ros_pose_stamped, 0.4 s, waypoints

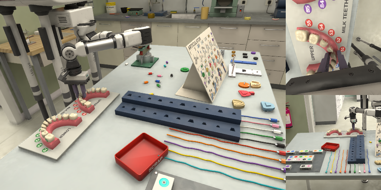R 363 -293 53, 2 1 -100, -97 -25 -2, 25. Base. Camera 973 -930 531, -34 79 -52, 93 37 -5
pose: {position: {x: 0.3630, y: -0.2928, z: 0.0525}, orientation: {x: -0.789, y: 0.614, z: -0.004, w: 0.008}}
gripper: {position: 0.0246}
base: {forward: 0.0000, left: 0.0000, turn_left: 0.000}

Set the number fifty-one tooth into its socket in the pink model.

pose: {position: {x: 0.3629, y: -0.2927, z: 0.0770}, orientation: {x: -0.790, y: 0.613, z: -0.003, w: 0.007}}
gripper: {position: 0.0646}
base: {forward: 0.0001, left: -0.0004, turn_left: 0.000}
